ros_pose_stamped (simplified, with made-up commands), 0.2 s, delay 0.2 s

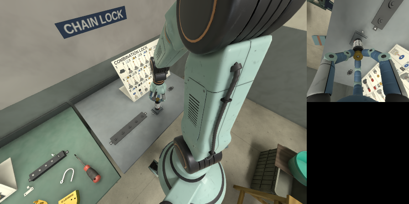R 289 -147 137, -1 0 -100, 100 -2 -1, 20, tips 0 -18 146, 17 10 146, -15 8 146. Base. Camera 23 159 672, 41 -41 -82, -71 -71 0
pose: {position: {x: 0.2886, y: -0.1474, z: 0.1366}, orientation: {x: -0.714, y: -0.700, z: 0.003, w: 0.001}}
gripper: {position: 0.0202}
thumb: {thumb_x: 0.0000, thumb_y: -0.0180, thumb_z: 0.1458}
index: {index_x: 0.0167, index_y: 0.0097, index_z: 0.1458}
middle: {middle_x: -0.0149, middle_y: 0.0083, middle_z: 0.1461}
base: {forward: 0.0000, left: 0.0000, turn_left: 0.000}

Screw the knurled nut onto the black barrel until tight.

pose: {position: {x: 0.2887, y: -0.1474, z: 0.1367}, orientation: {x: -0.938, y: -0.347, z: 0.002, w: -0.002}}
gripper: {position: 0.0055}
thumb: {thumb_x: 0.0000, thumb_y: -0.0100, thumb_z: 0.1417}
index: {index_x: 0.0046, index_y: 0.0030, index_z: 0.1396}
middle: {middle_x: -0.0040, middle_y: 0.0022, middle_z: 0.1408}
base: {forward: 0.0001, left: 0.0000, turn_left: 0.000}
